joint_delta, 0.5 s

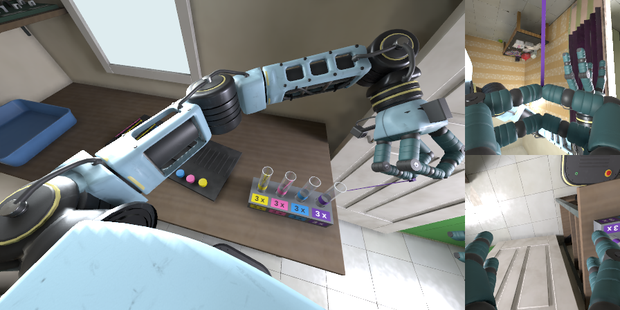R joints 24 125 -18 126 -58 80 110, 327 -386 250, 0 0 -100, 0 100 0, 112, tips 19 -66 131, 19 66 131, -19 66 131, -19 -66 131. L joints 92 -7 -75 56 -38 85 19, 357 -202 336, -66 -58 -48, 66 -75 -1, 0, tips 19 6 109, 19 -7 110, -19 -6 108, -19 5 109. Torso joints 655. Base. Head 26 53. Camera 119 30 566, 53 26 -80, 44 -90 0

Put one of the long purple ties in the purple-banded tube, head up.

R499500501500500500500500 L487508496484496516477500t500494496i500509492m500507495r500492495 B500500500
